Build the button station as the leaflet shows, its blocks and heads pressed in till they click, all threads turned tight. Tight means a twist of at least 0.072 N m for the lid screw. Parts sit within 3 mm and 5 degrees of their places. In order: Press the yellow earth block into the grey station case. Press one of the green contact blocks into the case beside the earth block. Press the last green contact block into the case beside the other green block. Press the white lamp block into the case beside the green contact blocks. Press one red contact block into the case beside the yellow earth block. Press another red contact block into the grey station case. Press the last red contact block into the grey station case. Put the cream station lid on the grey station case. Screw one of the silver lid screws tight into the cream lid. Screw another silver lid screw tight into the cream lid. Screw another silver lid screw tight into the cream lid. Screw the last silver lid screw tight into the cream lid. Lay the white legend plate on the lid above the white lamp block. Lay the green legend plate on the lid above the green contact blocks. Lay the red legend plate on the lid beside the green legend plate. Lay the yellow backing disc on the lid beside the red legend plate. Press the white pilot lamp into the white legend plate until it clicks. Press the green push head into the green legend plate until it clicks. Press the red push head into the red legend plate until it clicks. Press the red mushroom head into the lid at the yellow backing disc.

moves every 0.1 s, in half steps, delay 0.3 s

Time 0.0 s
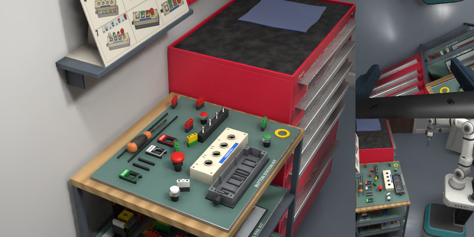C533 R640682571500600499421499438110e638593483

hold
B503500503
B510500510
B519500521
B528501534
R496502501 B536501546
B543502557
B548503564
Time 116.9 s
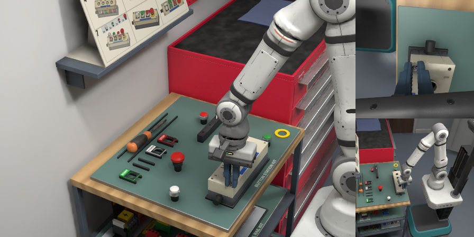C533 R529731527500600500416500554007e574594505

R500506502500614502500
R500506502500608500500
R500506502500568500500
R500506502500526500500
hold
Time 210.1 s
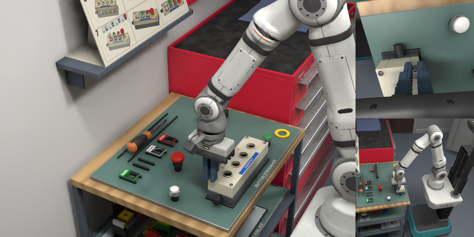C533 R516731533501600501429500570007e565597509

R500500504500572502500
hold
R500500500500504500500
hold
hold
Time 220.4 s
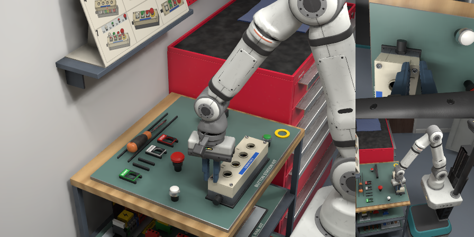C533 R516731533500600501400500508014e566597508

hold
R500500500500508500500
R498500500500550500500
R496500500500596500500
R494500501500616502500
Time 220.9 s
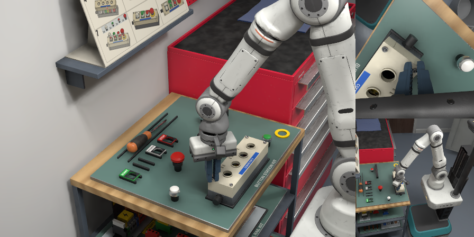C533 R517731533500600501403500478007e566597508

R494500503500620502500
R496500503500622502500
R495500505500622502500
R497500506500622504500
R499500506500614502510
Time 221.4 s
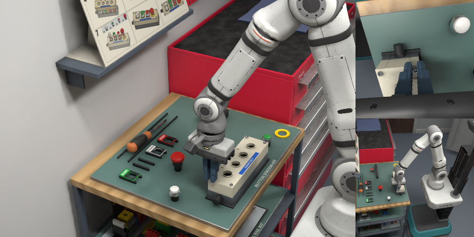C533 R516731533501600501429500570007e565597509

R500500504500572502507
R500500502500526500500
hold
R500500500500492500500
R500500498500450500500
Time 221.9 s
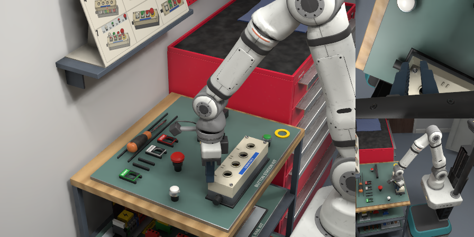C533 R515731534500600500498500600014e565597509

R503500494502404500500
R503500492502382500500
R505498495500380498500
R504498497500380498500
R504500499500378498500
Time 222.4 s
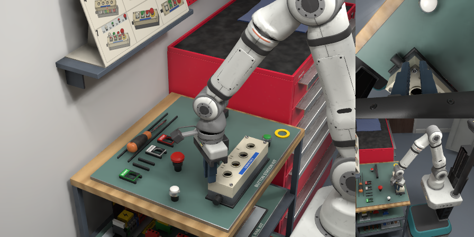C533 R515731533500600501444499583014e565597509

R506500499500378498500
R506500501500386498486
R504500500500428500500
R502500500500472500500
hold
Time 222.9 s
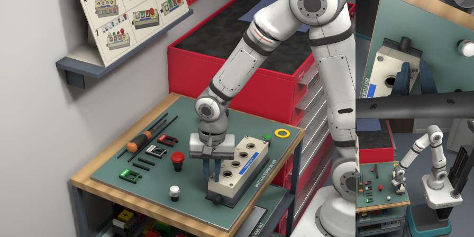C533 R517731533500600501401500488014e566597509

hold
hold
R500500500500510500500
R498500500500550500500
R496500500500594500500
R494500501500616502500
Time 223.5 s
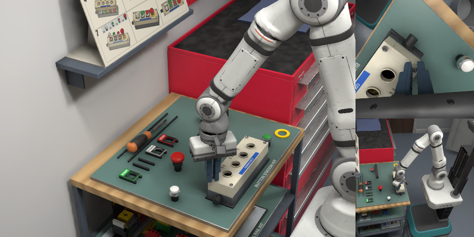C533 R517731533500600501403500476007e566597509

R494500501500622502500
R496500503500622502500
R496500503500622502500
R497500506500622502500
R497500506500614502510
